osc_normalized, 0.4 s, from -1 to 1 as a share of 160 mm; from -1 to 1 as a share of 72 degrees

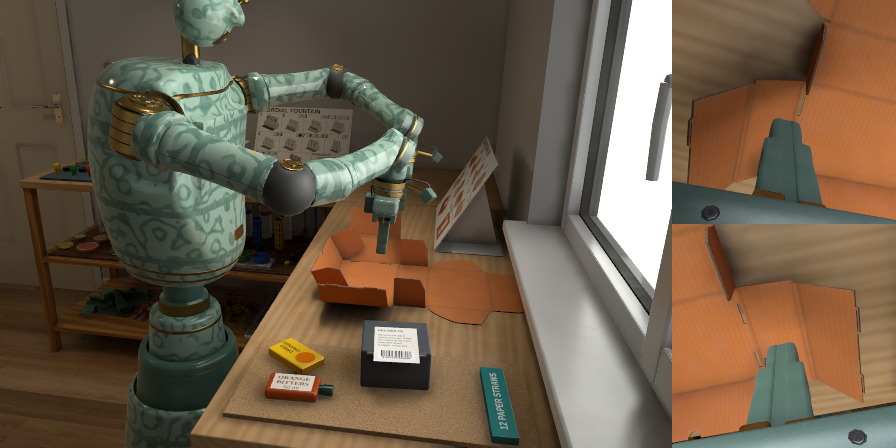R 493 -72 164, -8 0 -100, 0 -100 0, 0. L 513 258 160, -1 -1 -100, 1 -100 1, 0. Base. Camera 591 -1223 610, -16 93 -32, 99 17 1

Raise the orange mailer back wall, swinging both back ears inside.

[-0.037, 0.196, -0.178, -0.003, 0.195, 0.000, 1.00, 0.289, -0.219, -0.246, 0.002, 0.021, 0.000, 1.00, 0.000, 0.000, 0.000]
